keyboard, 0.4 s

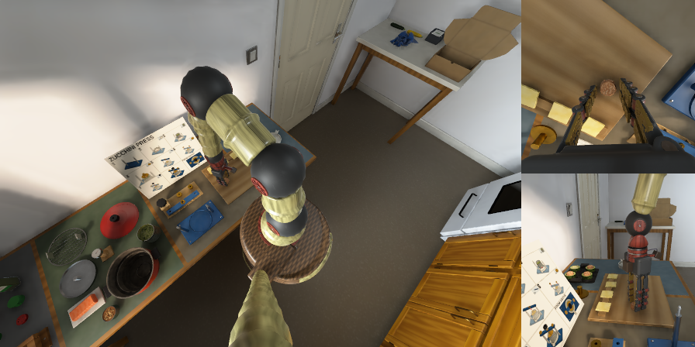R -206 941 418, 1 100 0, -27 0 -96, 47. Base. Camera 986, 0 90 44, 100 0 0

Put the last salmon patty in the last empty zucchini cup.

> d1 f2 x15
